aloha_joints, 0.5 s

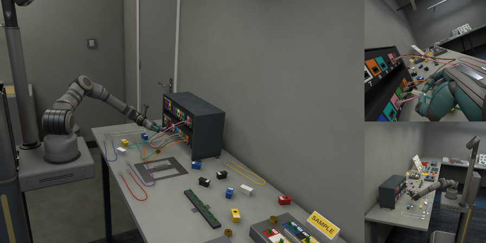R joints 116 -65 137 85 140 -61 22, 567 90 109, 86 -36 -36, -38 -92 2, 2, tips 15 28 90, 16 47 92, 5 38 52. Torso joints 585. Base. Camera -6 -1192 706, 44 82 -36, 89 -45 5
[2.022, -1.143, 2.392, 1.481, 2.451, -1.061, 0.377, 0.02, 0.015, 0.028, 0.090, 0.016, 0.047, 0.092, 0.005, 0.038, 0.052, 0.585, 0.000, 0.000, 0.000]

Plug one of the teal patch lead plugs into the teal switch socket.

[2.138, -1.250, 2.439, 1.316, 2.479, -1.030, 0.303, 0.01, 0.017, 0.038, 0.086, 0.018, 0.037, 0.085, 0.005, 0.037, 0.053, 0.585, 0.000, 0.000, 0.000]
